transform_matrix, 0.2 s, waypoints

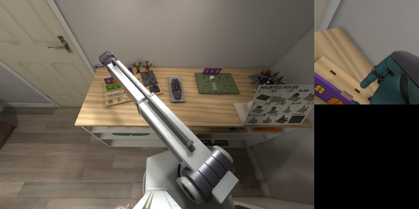R 751 525 142, 0 0 -100, 96 29 0, 7, tips 22 27 122, 21 68 123, 6 29 74, -8 26 70, -17 29 63. Base. Head 0 57. Camera 24 173 799, 54 0 -84, 0 -100 0
matrix: -0.292 0.957 -0.003 0.751 0.957 0.292 0.002 0.525 0.003 -0.002 -1.000 0.142; gripper: 0.007; thumb: 0.022 0.027 0.122; index: 0.021 0.068 0.123; middle: 0.006 0.029 0.074; ring: -0.008 0.026 0.070; little: -0.017 0.029 0.063
base: 0.000 0.000 0.000
head: 0.000 1.000

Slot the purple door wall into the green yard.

matrix: -0.294 0.956 -0.001 0.750 0.956 0.294 0.007 0.535 0.007 0.002 -1.000 0.127; thumb: 0.021 0.027 0.122; index: 0.021 0.068 0.122; ring: -0.008 0.026 0.068; little: -0.017 0.030 0.065
